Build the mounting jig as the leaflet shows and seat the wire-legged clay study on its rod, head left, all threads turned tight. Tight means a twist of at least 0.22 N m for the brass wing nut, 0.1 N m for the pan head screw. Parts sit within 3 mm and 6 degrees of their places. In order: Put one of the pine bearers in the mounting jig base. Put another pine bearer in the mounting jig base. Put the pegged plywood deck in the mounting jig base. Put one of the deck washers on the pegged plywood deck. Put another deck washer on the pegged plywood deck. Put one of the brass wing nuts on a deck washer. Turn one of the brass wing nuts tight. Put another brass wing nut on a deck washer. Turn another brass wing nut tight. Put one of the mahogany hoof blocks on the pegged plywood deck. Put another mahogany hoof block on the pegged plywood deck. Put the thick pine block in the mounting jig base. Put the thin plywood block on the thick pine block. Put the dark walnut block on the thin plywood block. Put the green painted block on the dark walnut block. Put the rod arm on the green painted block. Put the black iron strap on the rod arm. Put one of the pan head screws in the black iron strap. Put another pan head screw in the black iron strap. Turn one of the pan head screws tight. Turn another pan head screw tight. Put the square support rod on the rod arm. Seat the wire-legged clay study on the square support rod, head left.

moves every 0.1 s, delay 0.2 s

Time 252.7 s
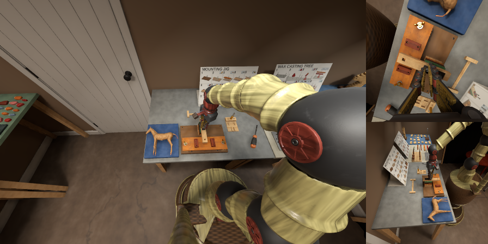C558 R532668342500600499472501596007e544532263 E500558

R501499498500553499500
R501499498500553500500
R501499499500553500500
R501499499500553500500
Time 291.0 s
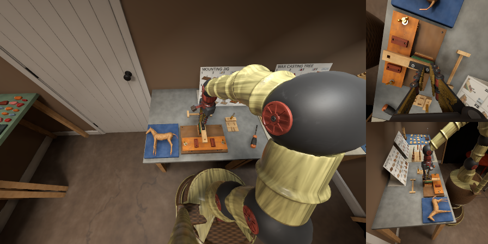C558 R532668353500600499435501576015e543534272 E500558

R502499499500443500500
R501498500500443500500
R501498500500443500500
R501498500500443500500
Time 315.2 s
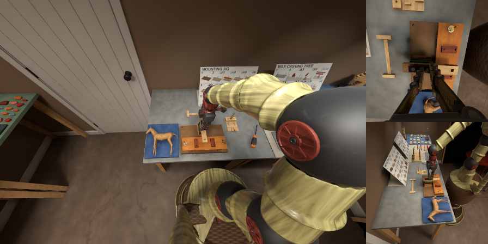C558 R532668343500600499532499405016e544532264 E500558

R500499498500443500500
R500499498500443500500
R501499498500447501500
R501499498500466501500
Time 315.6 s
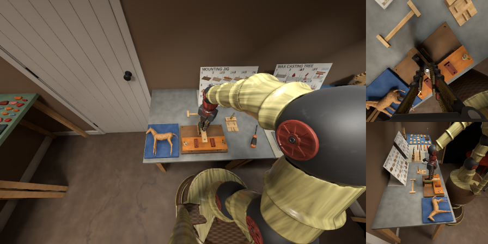C558 R532668343501600499591498459016e544532263 E500558

R501499499
R501499499500498500500
R501499499500500500491
hold
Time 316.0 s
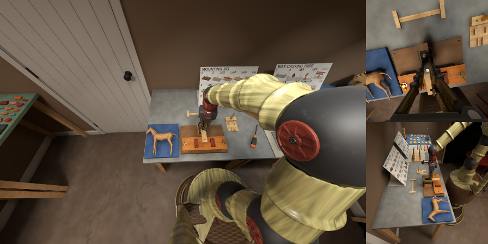C558 R532668343501600499599499488016e544532264 E500558

hold
hold
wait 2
R501498499
hold
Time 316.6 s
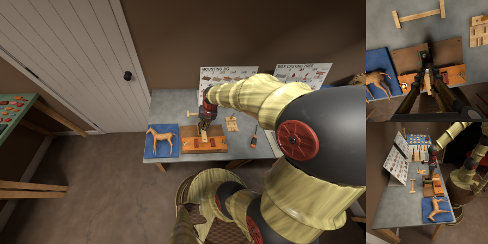C558 R532668343501600499599499488008e544532264 E500558

hold
hold
R501498499500523500500
R501498499500545500500
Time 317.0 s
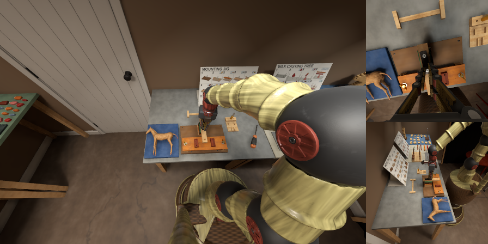C558 R532668343501600499599499488008e544532263 E500558

R501498499500556500500
R501498499500557500500
R502498499500557500500
R502498499500557499500
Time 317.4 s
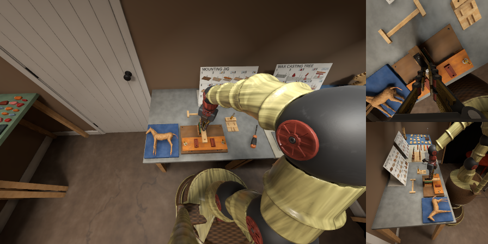C558 R532668343500600499574499433007e544532263 E500558

R502498499500557499500
R502498499500557500500
R502498499500557500500
R502498499500557500500
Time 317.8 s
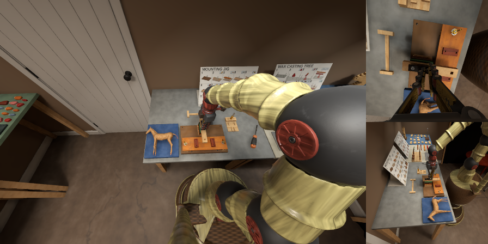C558 R532668343501600499502499400007e544532263 E500558

R502498499500557500500
R502498499501557500500
R501498499500557500500
R501498499500557500500
